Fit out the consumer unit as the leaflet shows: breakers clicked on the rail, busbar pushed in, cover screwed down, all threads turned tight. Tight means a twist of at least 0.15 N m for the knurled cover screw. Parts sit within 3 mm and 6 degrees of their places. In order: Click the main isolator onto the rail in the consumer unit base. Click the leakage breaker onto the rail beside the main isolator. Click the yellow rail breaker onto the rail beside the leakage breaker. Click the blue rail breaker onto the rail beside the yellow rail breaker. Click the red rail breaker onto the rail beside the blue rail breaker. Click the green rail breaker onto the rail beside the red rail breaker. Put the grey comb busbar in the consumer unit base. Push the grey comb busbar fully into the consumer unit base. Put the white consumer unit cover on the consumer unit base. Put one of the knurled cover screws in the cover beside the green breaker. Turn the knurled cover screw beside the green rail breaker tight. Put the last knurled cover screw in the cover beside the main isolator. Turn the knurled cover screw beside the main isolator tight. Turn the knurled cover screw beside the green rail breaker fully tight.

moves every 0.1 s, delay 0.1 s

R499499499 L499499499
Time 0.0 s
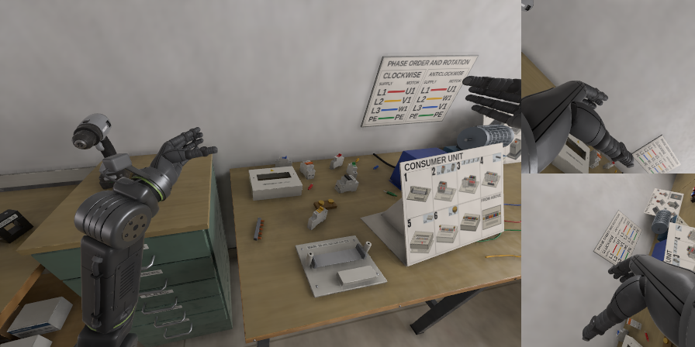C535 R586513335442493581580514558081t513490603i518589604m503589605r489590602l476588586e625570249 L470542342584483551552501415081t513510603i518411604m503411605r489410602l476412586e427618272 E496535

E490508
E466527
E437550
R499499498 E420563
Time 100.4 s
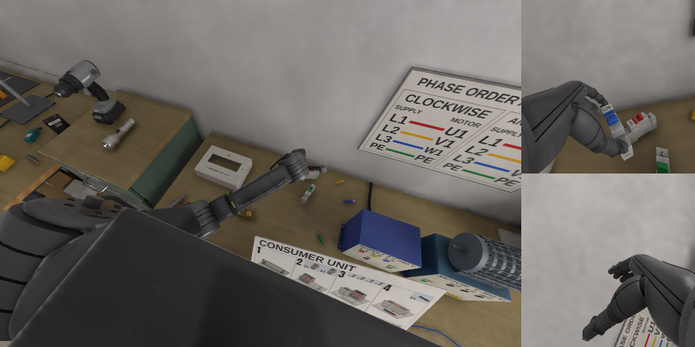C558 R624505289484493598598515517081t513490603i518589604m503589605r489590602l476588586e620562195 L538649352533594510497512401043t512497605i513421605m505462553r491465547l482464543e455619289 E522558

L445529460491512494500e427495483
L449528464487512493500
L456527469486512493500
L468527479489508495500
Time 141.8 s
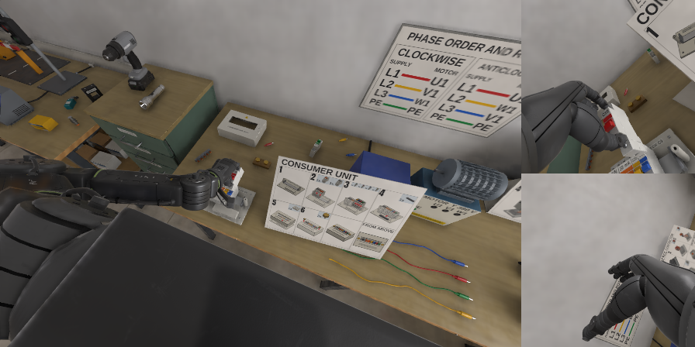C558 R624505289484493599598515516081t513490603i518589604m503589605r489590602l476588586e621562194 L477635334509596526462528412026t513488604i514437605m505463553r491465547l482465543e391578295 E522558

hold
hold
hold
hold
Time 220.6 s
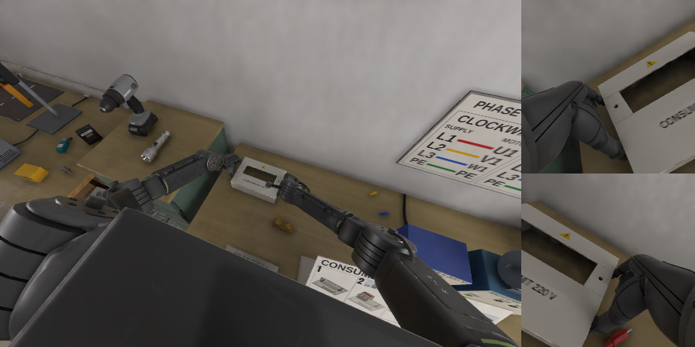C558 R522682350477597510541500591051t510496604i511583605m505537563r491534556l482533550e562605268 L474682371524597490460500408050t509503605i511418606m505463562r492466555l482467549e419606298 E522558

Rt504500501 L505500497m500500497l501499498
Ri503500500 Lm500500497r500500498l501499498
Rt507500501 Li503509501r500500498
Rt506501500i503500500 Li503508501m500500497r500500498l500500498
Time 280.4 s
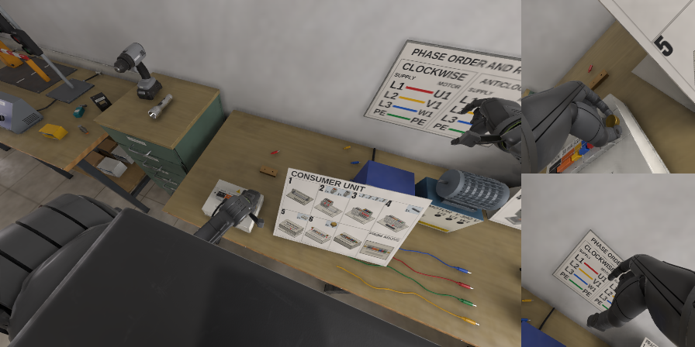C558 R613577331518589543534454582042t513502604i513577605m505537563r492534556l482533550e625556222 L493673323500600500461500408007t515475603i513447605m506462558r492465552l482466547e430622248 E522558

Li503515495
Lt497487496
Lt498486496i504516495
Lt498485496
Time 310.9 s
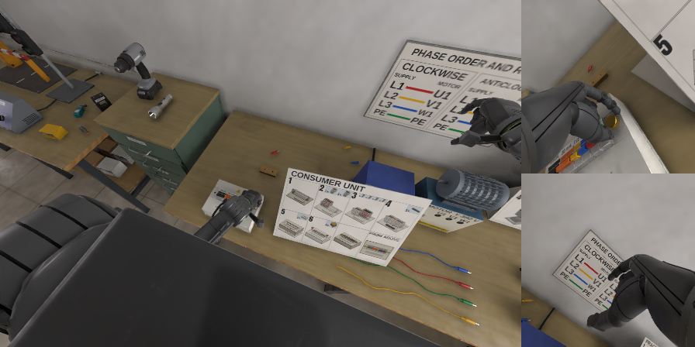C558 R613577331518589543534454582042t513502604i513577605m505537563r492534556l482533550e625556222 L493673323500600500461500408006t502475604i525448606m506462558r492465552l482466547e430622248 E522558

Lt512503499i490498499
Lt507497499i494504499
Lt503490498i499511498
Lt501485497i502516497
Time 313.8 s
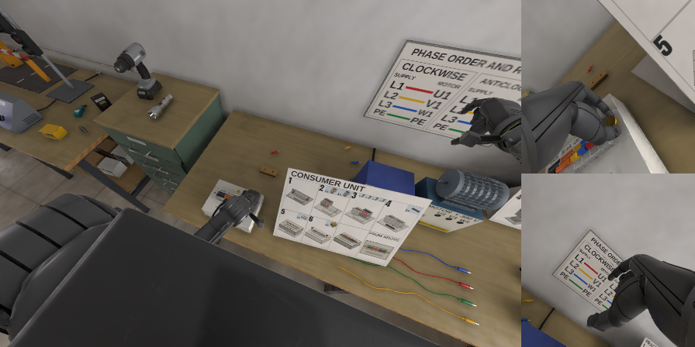C558 R613577331518589543534454582042t513502604i513577605m505537563r492534556l482533550e625556222 L493673323500600501461500408007t513475604i514448606m506462558r492465552l482466547e430622249 E522558

Lt498484496i503516495
Lt499483496
Lt501483496i500516494
hold
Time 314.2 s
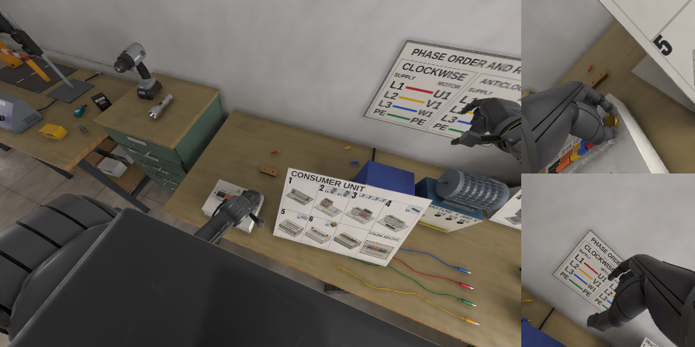C558 R613577331518589543534454582042t513502604i513577605m505537563r492534556l482533550e625556222 L493673323500600500461500408004t507474604i521451606m506462558r492465552l482466547e430622249 E522558

Lt497499500i503500500
Lt495502500i503497500
Lt497503500i502495500
Lt502505500i497494500
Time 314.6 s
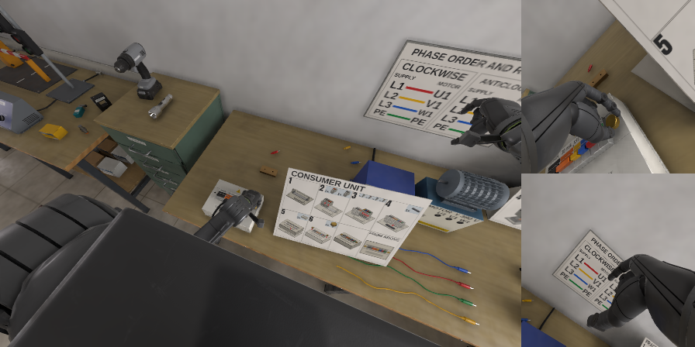C558 R613577331518589543534454582042t513502604i513577605m505537563r492534556l482533550e625556223 L493673323500600500461500408003t502473604i525452606m506462558r492465552l482466547e430622249 E522558

Lt508506500i491493500
Lt513506500i488495500
Lt511502500i491499500
Lt506495499i495505499
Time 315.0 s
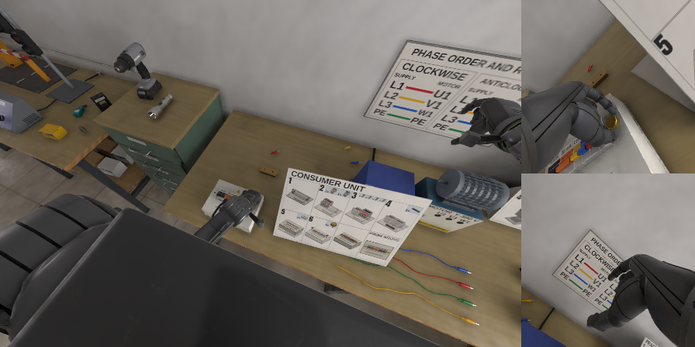C558 R613577331518589543534454582042t513502604i513577605m505537563r492534556l482533550e625556222 L493673323500600500461500408013t511479604i516444605m506462558r492465552l482466547e430622248 E522558

Lt502488498i500513498
Lt501484496i502516496
Lt497487497i502516496
Lt497487496i502515495
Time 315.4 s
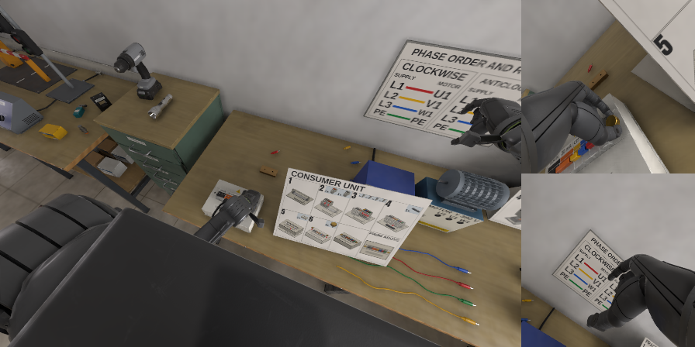C558 R613577331518589543534454582042t513502604i513577605m505537563r492534556l482533550e625556222 L493673323500600500461500408007t514475604i513448606m506462558r492465552l482466547e430622248 E522558

Lt497486496i503515495
hold
Lt498485496i504516495
Lt498484496
Li503516495
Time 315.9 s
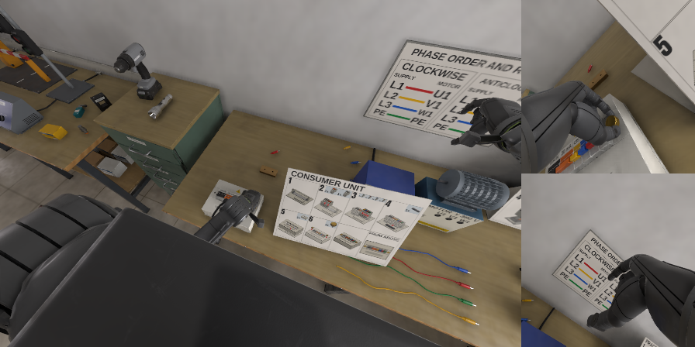C558 R613577331518589543534454582042t513502604i513577605m505537563r492534556l482533550e625556222 L493673323500600501461500408006t511475604i516449606m506462558r492465552l482466547e430622248 E522558

Lt500483496i501516494
hold
Lt496498500i502501500
Lt495501500i503497500
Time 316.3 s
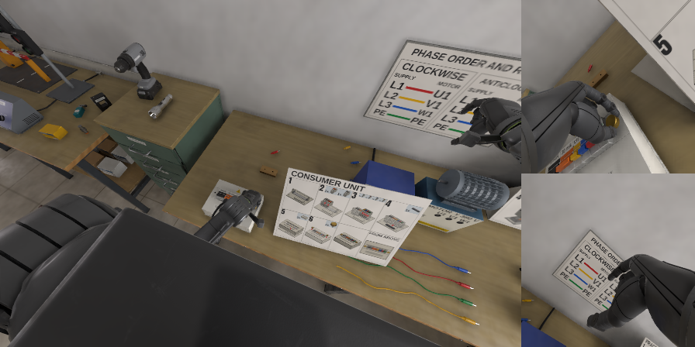C558 R613577331518589543534454582042t513502604i513577605m505537563r492534556l482533550e625556223 L493673323500600500461500408002t506472604i523453605m506462558r492465552l482466547e430622249 E522558

Lt495502500
Lt500503500i500495500
Lt506505499i494494500
Lt511506499i488494500
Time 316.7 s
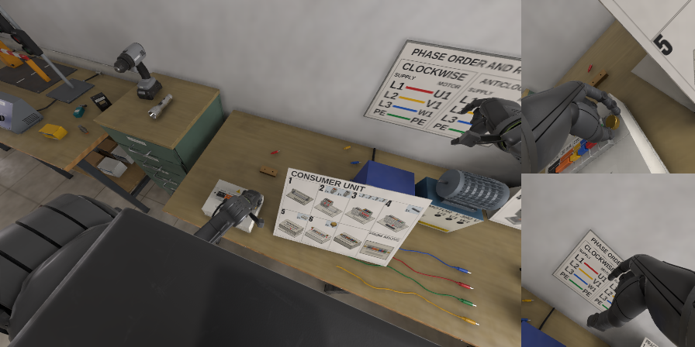C558 R613577331518589543534454582042t513502604i513577605m505537563r492534556l482533550e625556222 L493673323500600500461500408005t502474604i526450605m506462558r492465552l482466547e430622248 E522558

Lt512504500i488496500
Lt508499500i493502500
Lt504491498i499510498
Lt501485496i502516496
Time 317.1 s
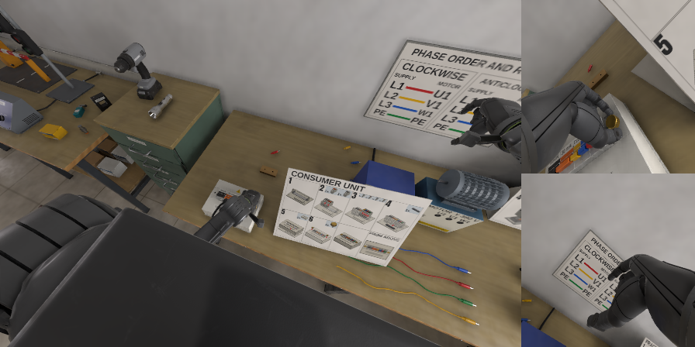C558 R613577331518589543534454582042t513502604i513577605m505537563r492534556l482533550e625556222 L493673323500600500461500408013t514479604i513444606m506462558r492465552l482466547e430622249 E522558

Lt497486497i502516496
Lt497487497
Li503515495
Lt498486496
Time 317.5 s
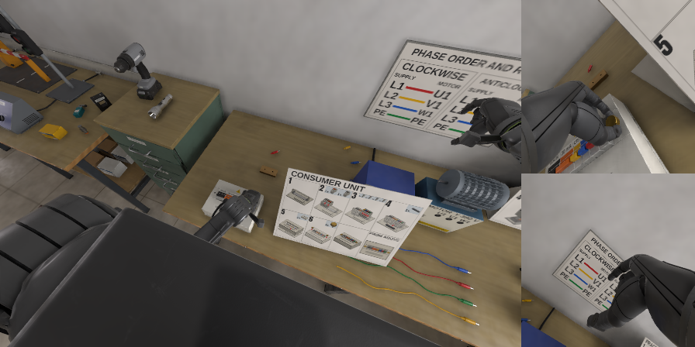C558 R613577331518589543534454582042t513502604i513577605m505537563r492534556l482533550e625556222 L493673323500600501461500408007t514475604i513448606m506462558r492465552l482466547e430622248 E522558

Lt497485496i504516494
Lt498484496
Li503516495
Lt500483496
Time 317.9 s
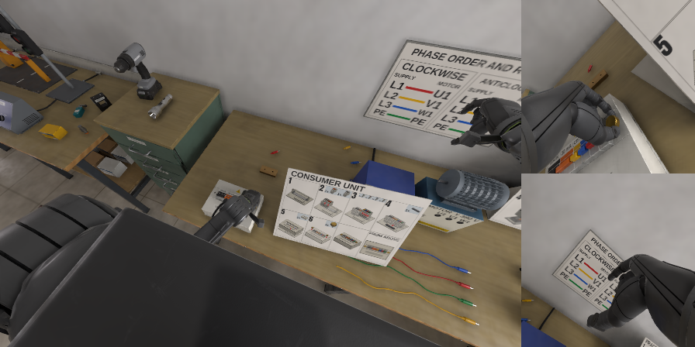C558 R613577331518589543534454582042t513502604i513577605m505537563r492534556l482533550e625556222 L493673323500600500461500408006t510475604i517449606m506462558r492465552l482466547e430622248 E522558

Li500516495
Lt495497500i502503500
Lt495499500i503500500
Lt494501499i503497499
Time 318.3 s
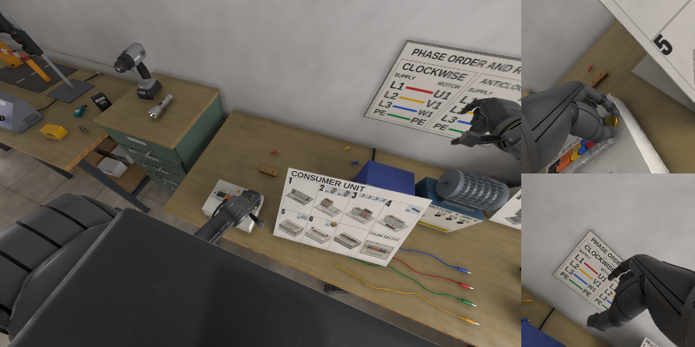C558 R613577331518589543534454582042t513502604i513577605m505537563r492534556l482533550e625556223 L493673323500600500461500408003t505473605i524452606m506462558r492465552l482466547e430622249 E522558

Lt497502499i501496499
Lt503505500i496494500
Lt509506500i490494500
Lt513505500i488496500
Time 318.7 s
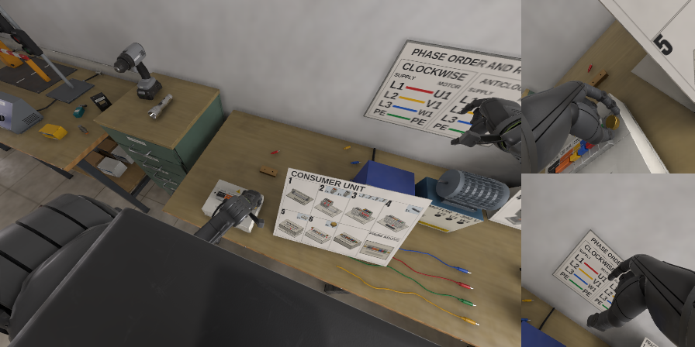C558 R613577331518589543534454582042t513502604i513577605m505537563r492534556l482533550e625556222 L493673323500600500461500408007t502475604i524448605m506462558r492465552l482466547e430622248 E522558

Lt510501500i491500500
Lt505494499i497507499
Lt502486497i501514497
Lt501484496i503516496
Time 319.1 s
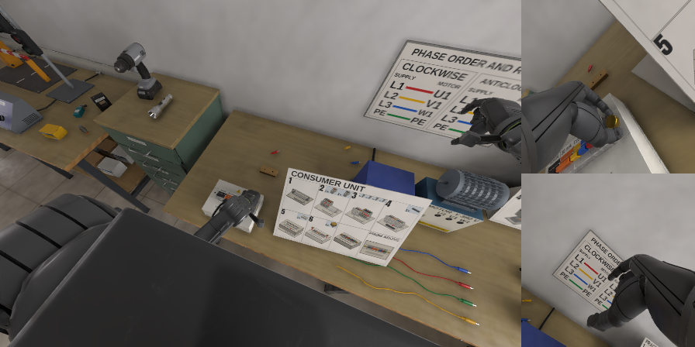C558 R613577331518589543534454582042t513502604i513577605m505537563r492534556l482533550e625556222 L493673323500600500461500408011t514478604i513446606m506462558r492465552l482466547e430622248 E522558

Lt497487496
Lt497487496i503515495
Lt497486496
hold
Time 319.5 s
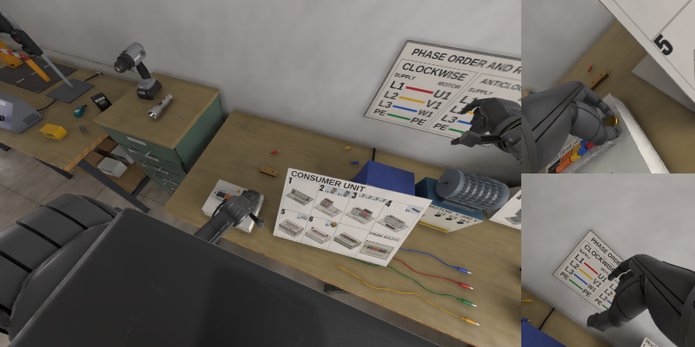C558 R613577331518589543534454582042t513502604i513577605m505537563r492534556l482533550e625556222 L493673323500600501461500408007t514475604i514448606m506462558r492465552l482466547e430622248 E522558

Lt497485496i502516494
Lt497484496
Lt498483496i503516495
hold
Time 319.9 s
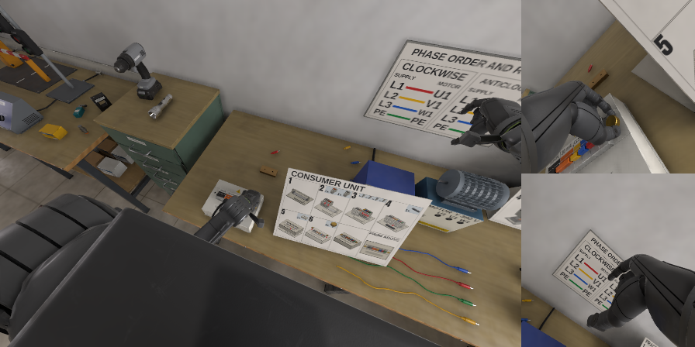C558 R613577331518589543534454582042t513502604i513577605m505537563r492534556l482533550e625556222 L493673323500600501461500408007t512475604i516448606m506462558r492465552l482466547e430622248 E522558

Lt499483496i500516495
Lt492498499i503501500
Lt490500499i504497500
Lt491501499i503495500
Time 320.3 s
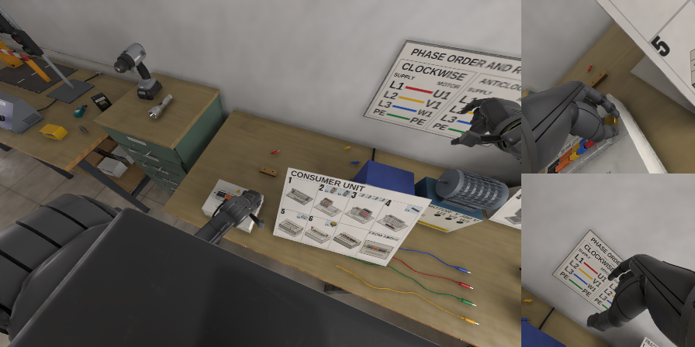C558 R613577331518589543534453582042t513502604i513577605m505537563r492534556l482533550e625556223 L493673323500600500461500408002t509473605i523454605m506462558r492465552l482466547e430622249 E522558

Lt499503499i499494500
Lt507506500i493493500
Lt512506500i489495500
L499499499t512503500i490498500
